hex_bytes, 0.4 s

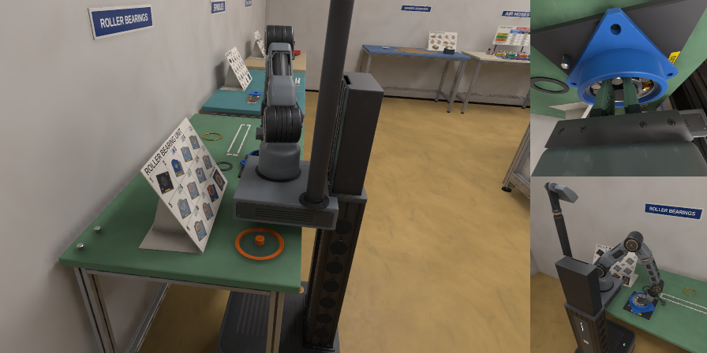R 33 612 1329, -4 94 -35, 99 0 -10, 17. Base. Camera 677, 2 49 87, 100 -5 0

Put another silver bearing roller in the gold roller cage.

80480080480580080EAA2800800800
